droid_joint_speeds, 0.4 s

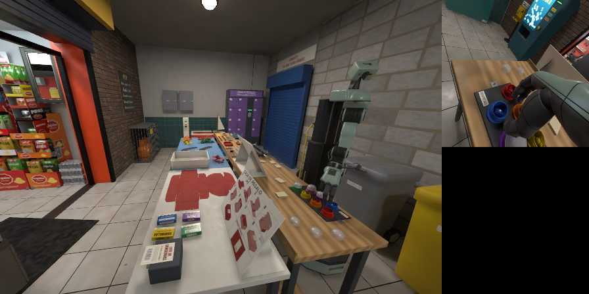R joints 52 13 118 -2 -94 2, 421 -409 73, 0 0 -100, 58 -81 -1, 58, tips 19 18 149, 31 94 150, 8 95 150, -13 48 80. Torso joints 664. Base. Camera 1046 -1124 565, -95 14 -28, 14 99 2

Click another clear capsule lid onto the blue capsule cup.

[-0.15, 0.43, -0.67, 0.05, 0.24, -0.06, 0.50, 0.000, 0.000, 0.000, 0.000, 0.000, 0.000, 0.000, 0.000, 0.000, 0.000, 0.000, 0.000, 0.000, 0.000, 0.000, 0.000]
